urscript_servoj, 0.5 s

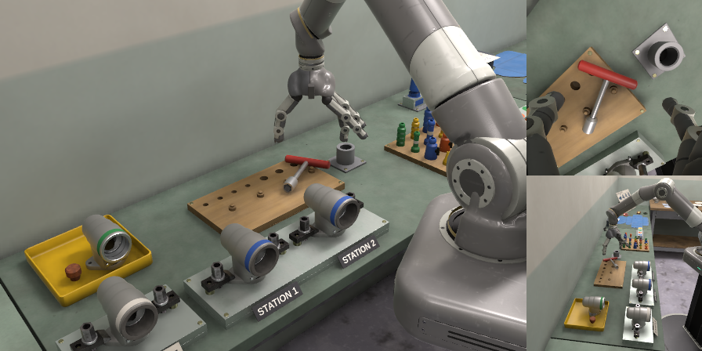R joints 31 45 -17 82 -3 64 88, 529 -429 936, 0 0 -100, -92 -39 0, 139, tips 0 -82 176, 30 125 157, 0 80 179, -30 124 157. Torso joints 777. Camera 28 748 1567, 42 -76 -50, -89 -46 -5
servoj([0.5435, 0.7855, -0.2995, 1.4398, -0.0468, 1.1241, 1.5292])
rq_move(23)
set_thumb([0.000, -0.082, 0.176])
set_index([0.030, 0.125, 0.157])
set_middle([0.000, 0.080, 0.179])
set_ring([-0.030, 0.124, 0.157])
set_torso([0.777])

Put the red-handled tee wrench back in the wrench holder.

servoj([0.5102, 0.8937, -0.3625, 1.3759, 0.0581, 1.0975, 1.8024])
rq_move(22)
set_index([0.030, 0.125, 0.156])
